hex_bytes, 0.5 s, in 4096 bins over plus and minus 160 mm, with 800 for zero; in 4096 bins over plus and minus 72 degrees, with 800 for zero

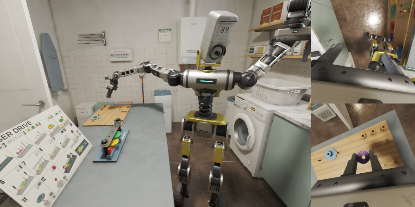R -440 350 1329, -47 88 9, 18 0 98, 32. L 562 42 674, 0 100 0, -92 0 40, 110. Base. Camera 507, -1 32 95, 100 3 0

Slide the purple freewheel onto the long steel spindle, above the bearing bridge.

6FA25D69F89D7F56CEFF6800800800800800800000800800800
